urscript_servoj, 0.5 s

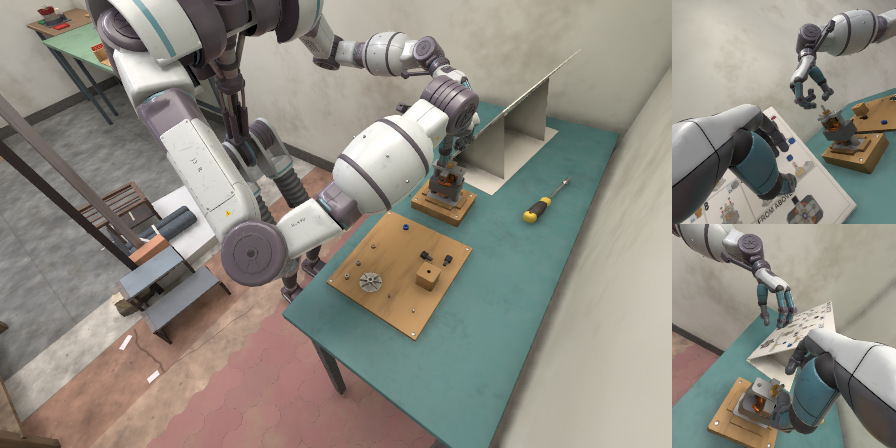R joints 74 19 -63 105 70 -71 -15, 573 188 983, 0 7 -100, 4 100 7, 19, tips 24 30 133, 25 85 135, 9 54 93. L joints -15 40 29 126 95 -37 -48, 498 394 958, 53 -31 -79, -67 41 -61, 40, tips 21 -28 153, 30 -89 155, 6 -89 154. Torso joints 507. Base. Camera 802 -479 1524, -48 45 -76, 78 62 -12
servoj([1.2859, 0.3280, -1.0917, 1.8354, 1.2270, -1.2335, -0.2585]) # right
rq_move(214) # right
set_thumb([0.024, 0.030, 0.133]) # right
set_index([0.025, 0.085, 0.135]) # right
set_middle([0.009, 0.054, 0.093]) # right
servoj([-0.2583, 0.6956, 0.5119, 2.1916, 1.6615, -0.6504, -0.8410]) # left
rq_move(168) # left
set_thumb([0.021, -0.028, 0.153]) # left
set_index([0.030, -0.089, 0.155]) # left
set_middle([0.006, -0.089, 0.154]) # left
set_torso([0.507])
set_base([0.000, 0.000, 0.0000])

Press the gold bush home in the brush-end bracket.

servoj([1.2823, 0.3284, -1.0933, 1.8337, 1.2246, -1.2304, -0.2615]) # right
rq_move(243) # right
set_thumb([0.024, 0.041, 0.133]) # right
set_index([0.026, 0.078, 0.135]) # right
rq_move(167) # left
set_thumb([0.022, -0.027, 0.153]) # left
set_index([0.030, -0.088, 0.154]) # left
set_middle([0.005, -0.089, 0.154]) # left
